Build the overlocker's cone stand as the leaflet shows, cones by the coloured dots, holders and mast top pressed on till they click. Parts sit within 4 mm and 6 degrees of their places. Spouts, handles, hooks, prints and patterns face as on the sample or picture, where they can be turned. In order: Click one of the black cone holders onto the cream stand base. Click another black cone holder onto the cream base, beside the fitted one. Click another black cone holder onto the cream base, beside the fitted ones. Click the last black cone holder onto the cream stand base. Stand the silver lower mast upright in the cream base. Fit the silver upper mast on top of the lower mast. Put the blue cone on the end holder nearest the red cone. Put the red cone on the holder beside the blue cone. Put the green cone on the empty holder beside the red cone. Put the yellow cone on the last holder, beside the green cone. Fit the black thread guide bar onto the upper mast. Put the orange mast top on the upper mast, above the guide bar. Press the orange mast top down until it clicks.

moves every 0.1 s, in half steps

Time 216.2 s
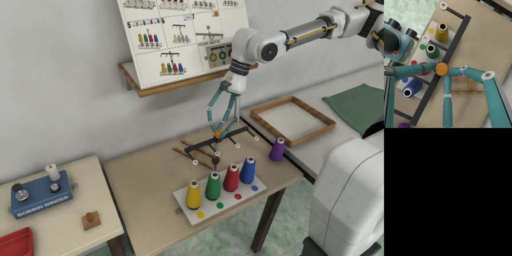C538 R522631411475594478453508588011t500471699i503501698m497501698e630545437

hold
hold
hold
Rt500494500i505503500m497502499
Rt500493500i504502499
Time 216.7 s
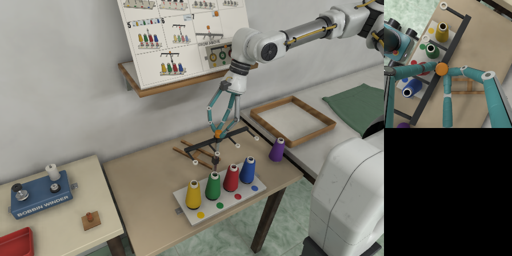C538 R522631411475594478452508588012t500470699i504501698m497501698e630545437

Rt500493500
Rt500493500i505503501m496503500
R498498496t500494500i507504502m495504501
Rt500497500i507504502m494504501
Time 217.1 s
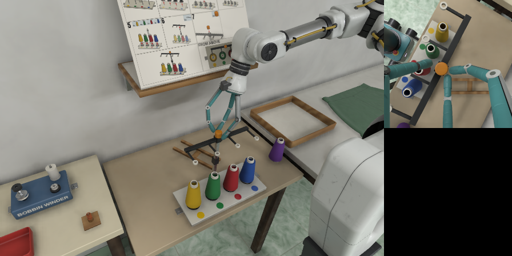C538 R522631411475594478453508588028t500460699i510505698m491505697e630545437

Ri506504502m493504502
Ri505503501m493504502
hold
hold
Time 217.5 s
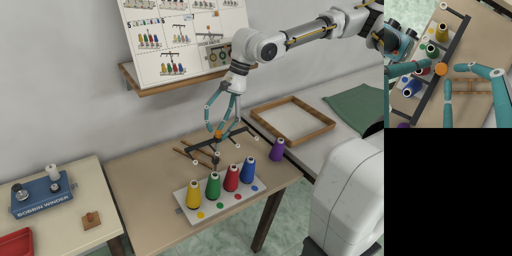C538 R522631411475594478453508588039t500459699i516509700m484509700e629545437

hold
R499488498
R501476497
R504464496498502501500e519482493
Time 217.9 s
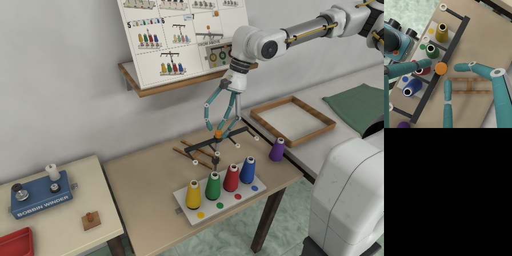C538 R522629411475594478453508588041t500459699i517510700m483510700e630544436

R513460494494506505500e536486491
R526466494486516512500e572508491
R535474494476524519500e598536492
R524482495465528519500e589548494
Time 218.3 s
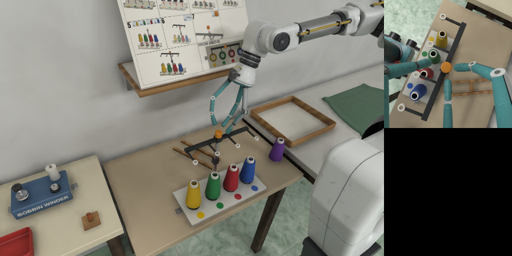C538 R525624410468591474459512590041t500459699i517510700m483510700e639544435

R503482496459528516500e561544497
R486484494463522511500
R484488490475516508500
R488490490487510504500
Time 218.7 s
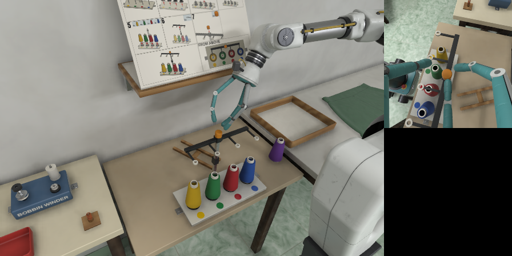C538 R524620409455580460471529591041t500459699i517510700m483510700e647550435

hold
hold
hold
hold
Rt500501501
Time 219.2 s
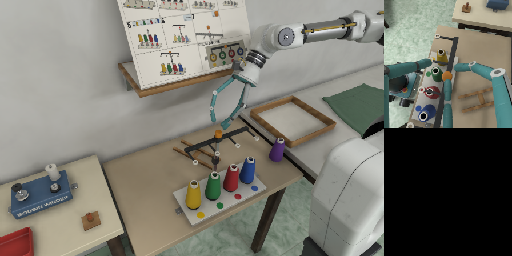C538 R524620409454579459472531591041t500459699i517510700m483510700e647551435

Rt500519505i497500503m503499503
Rt500551505i494500509m501499509
Rt500581493i484497511m512492510
Rt500593470i480495508m509493509
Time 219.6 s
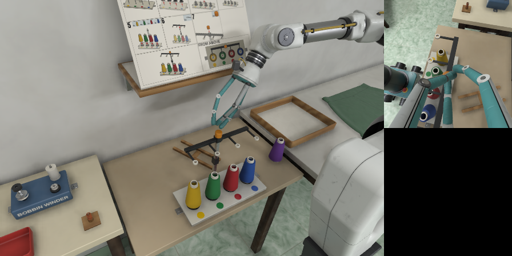C538 R524620409454579459472531591019t500513704i512510709m485508709e647551435

Rt500564470i484495503m514491503
Rt500530481
Rt500503498i498500499m505498500
Rt500488509i499499496m510497495
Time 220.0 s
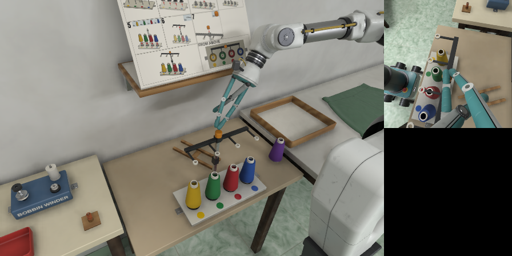C538 R524620409454579459472531591047t500576676i500508713m495499713e647551435

Rt500465519i501496481m502502480
Rt500444522i506496455m494507454
Rt500443514i513501445m484513445
Rt500467505i513502459m484513459
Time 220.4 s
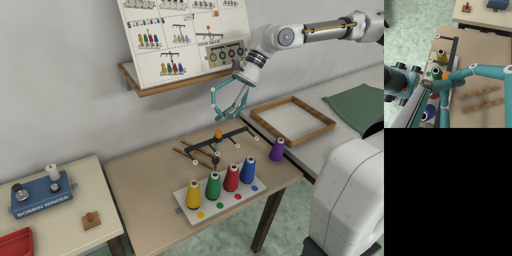C538 R524620409454579459472531591016t500521696i510504663m489501660e647551435

Rt500477506i505505479m492510478
Rt500490501i506503495m497503493
Rt500493500i503501494
R500502496i501500495
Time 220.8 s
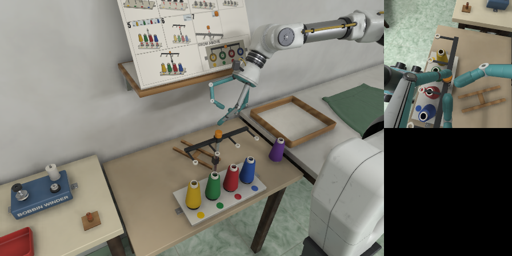C538 R524620409454579459472531591010t500501700i514508648m486508646e647551435

R499512494
R499526494
R499532494
R500532496
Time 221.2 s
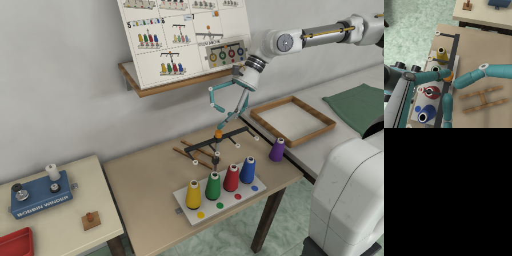C538 R524624408454579459472531591009t500500700i514508646m486508646e647553435

R500528496
R499524498
R499520498
R499522498
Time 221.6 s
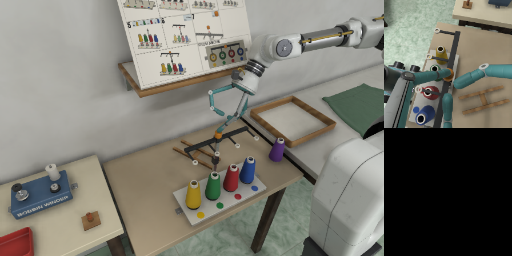C538 R524627408454579460472530591009t500499700i514508646m486508646e647554436

R500524496
R500526496
Rt500502500
hold
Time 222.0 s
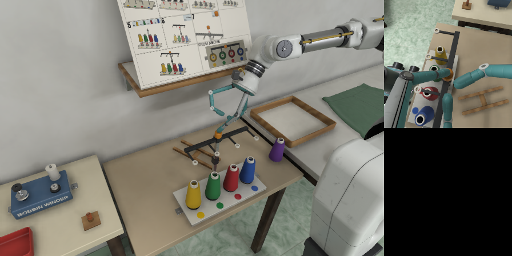C538 R523627408453578460472530591010t500498699i514508646m486508646e647555436

R502520495t500503500
R502514495
R502508495t500504501
R499504494
R499504494
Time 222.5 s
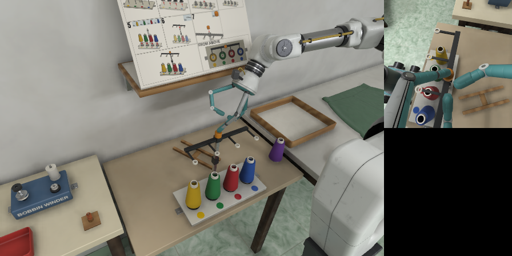C538 R524627408454579459472531591009t500500700i514508646m486508646e647555436

hold
hold
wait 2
R500504496t500501499
R500502496
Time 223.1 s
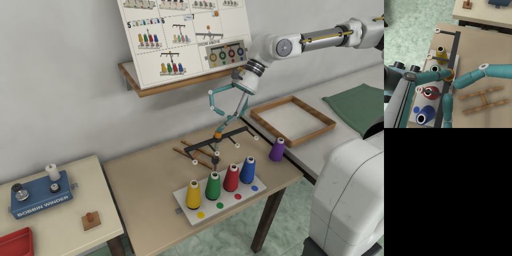C538 R524627408454579459472530591010t500501700i514508646m486508646e647555436

R498498496e505492497
R499492498
R498482496t500499500
R500470496
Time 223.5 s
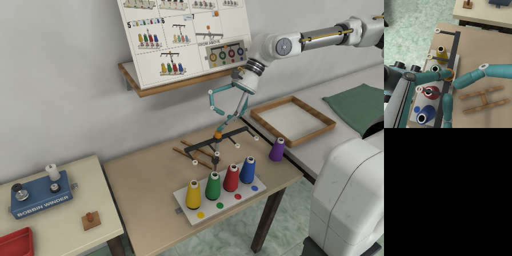C538 R524626408454579459472531591010t500502699i514508646m486508646e647553436

R502450490
R506432486
R512416474
R516412465e525466483
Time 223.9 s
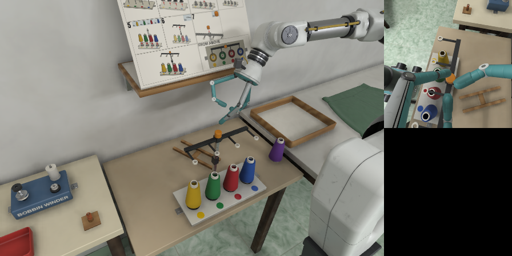C538 R525616406454579460472530591009t500500699i514508646m486508646e649549434

R515424463e523470484
R513444471e516478488
R506470481
R503486492
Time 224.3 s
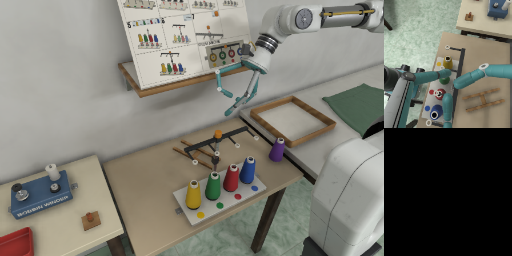C538 R527605402454579460472530591009t500500699i514508646m486508646e651545432

hold
hold
hold
Rt500499501m500500501
Rt500486505i505503515m495503515
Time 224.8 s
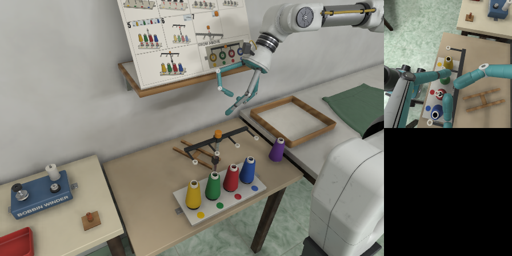C538 R527605402454579459472531591009t500500700i514508646m486508646e652544432

Rt500455508i524514540m476514540
Rt500430504i551530549m449530549
Rt500429496i559534533m441535533
Rt500455493m461523511
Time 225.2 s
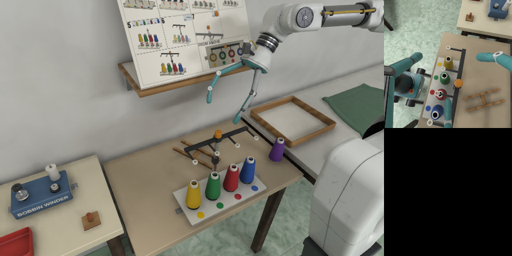C538 R527605402454579459472531591139t500427706i566539699m433539699e652544432

Rt500477494
Ri504502499m496502499
hold
hold
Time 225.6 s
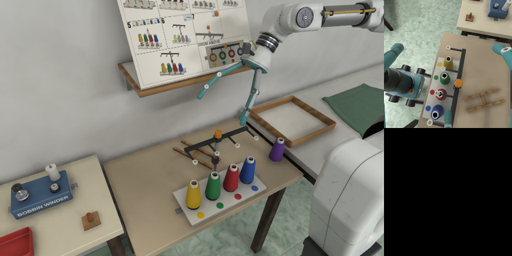C538 R527605402454579459472531591175t500404700i583548699m417548699e652544432

hold
hold
hold
hold
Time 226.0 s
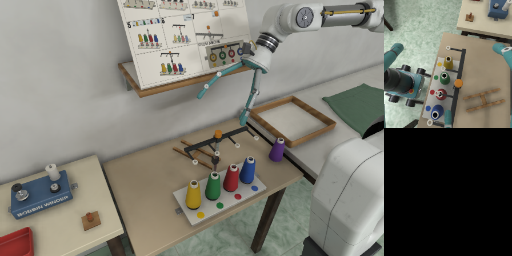C538 R527605402454579459472531591175t500404700i583548699m417548699e652544432

hold
hold
hold
hold
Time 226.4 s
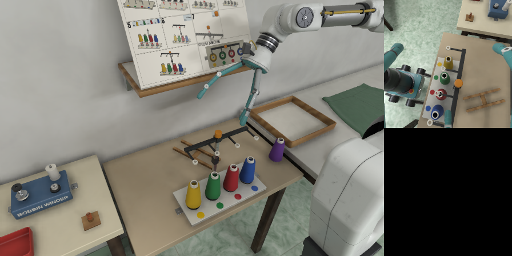C538 R527605402454579459472531591175t500404700i583548699m417548699e652544432

done
